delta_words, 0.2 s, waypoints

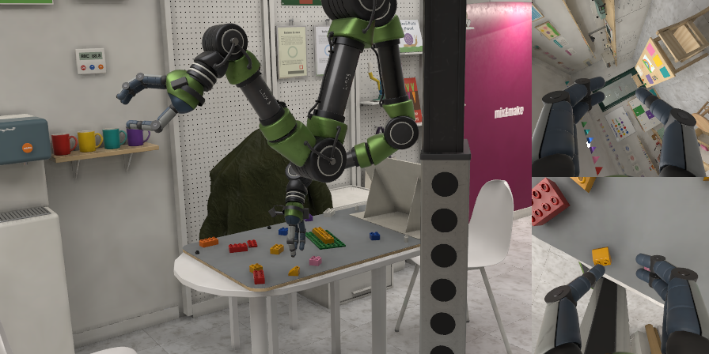R 68 608 1819, 0 100 1, 30 -1 95, 43, tips 0 -31 145, 12 29 147, -12 29 146. L -277 100 1213, -96 29 -2, 27 84 -47, 43, tips 0 30 145, 12 -29 146, -12 -29 146. Base. Camera 1422, -1 20 98, 100 4 0

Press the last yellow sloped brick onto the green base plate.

R left 5 down 14 near 36 tipnear 1 ccw 6 close 1t500501501i500499500m500500500 L right 0 open 1t500500500i500500500m500500500 B500500500
